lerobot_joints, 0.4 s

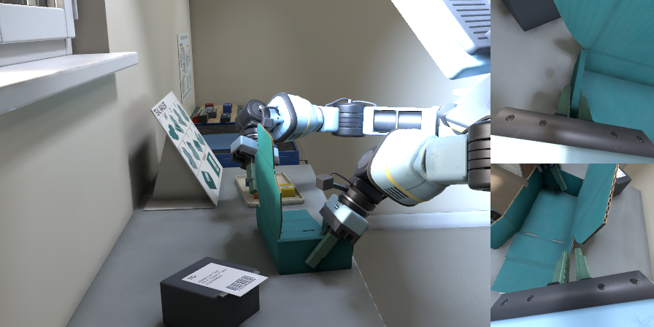R joints 124 38 -80 67 -55 73 -95, 656 -156 912, 5 73 -69, 84 34 42, 12. L joints 142 31 -111 115 -122 72 -85, 586 116 847, 63 2 -78, 4 -100 1, 9. Torso joints 278. Base. Camera 788 1132 1282, -8 -97 -23, -99 9 -4
{"right_j1.pos": 123.9, "right_j2.pos": 37.5, "right_j3.pos": -80.2, "right_j4.pos": 67.3, "right_j5.pos": -54.7, "right_j6.pos": 72.5, "right_j7.pos": -95.2, "right_grip.pos": 11, "left_j1.pos": 142.4, "left_j2.pos": 30.7, "left_j3.pos": -111.1, "left_j4.pos": 114.8, "left_j5.pos": -121.9, "left_j6.pos": 71.8, "left_j7.pos": -84.5, "left_grip.pos": 8, "t1.pos": 278.0, "forward.pos": 0.0, "left.pos": 0.0, "turn_left.pos": 0.0}

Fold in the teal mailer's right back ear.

{"right_j1.pos": 127.2, "right_j2.pos": 40.5, "right_j3.pos": -82.9, "right_j4.pos": 77.4, "right_j5.pos": -67.5, "right_j6.pos": 65.2, "right_j7.pos": -112.0, "right_grip.pos": 11, "left_j1.pos": 141.8, "left_j2.pos": 30.7, "left_j3.pos": -111.7, "left_j4.pos": 115.0, "left_j5.pos": -123.9, "left_j6.pos": 71.7, "left_j7.pos": -83.1, "left_grip.pos": 5, "t1.pos": 276.4, "forward.pos": -0.1, "left.pos": 0.0, "turn_left.pos": 0.0}
